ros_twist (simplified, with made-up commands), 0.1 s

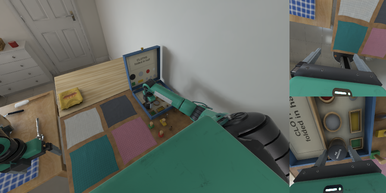R 587 -365 841, 0 0 -100, -100 0 0, 68. L 418 254 1075, 0 0 -100, 1 -100 0, 110. Base. Head -31 49. Camera 122 -41 1577, 56 -34 -75, -52 -85 0

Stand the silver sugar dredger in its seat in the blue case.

right_twist: {linear: {x: -0.009, y: -0.010, z: 0.132}, angular: {x: 0.02, y: 0.00, z: -0.04}}
right_gripper: {position: 0.068}
left_twist: {linear: {x: 0.000, y: 0.000, z: 0.000}, angular: {x: 0.00, y: 0.00, z: 0.00}}
left_gripper: {position: 0.110}
cmd_vel: {linear: {x: 0.000, y: 0.000}, angular: {z: 0.00}}
head: {pan: 0.00, tilt: 0.00}
